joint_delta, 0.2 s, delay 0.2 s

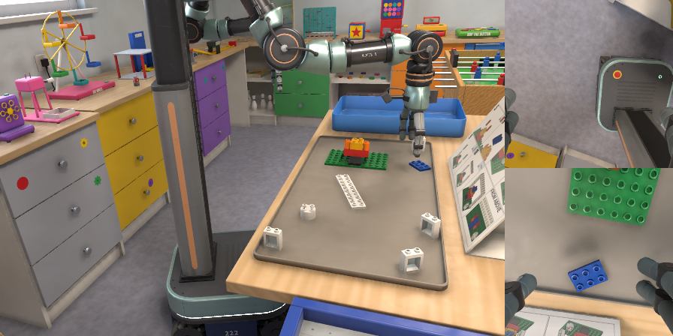R joints 20 14 73 13 -94 -84, 523 -343 835, 0 0 -100, 17 99 0, 93, tips 0 -58 146, 12 52 147, -12 52 147. L joints -33 19 132 16 -96 102, 242 280 863, 0 0 -100, 0 -100 0, 126, tips 0 75 145, 12 -74 147, -12 -74 147. Torso joints 811. Base. Camera 108 -1280 1222, 1 91 -42, 100 -4 -6

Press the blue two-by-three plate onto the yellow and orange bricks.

R560491376488563266474t500513499i500486492m500486491 L499501501500501501500 B500500500
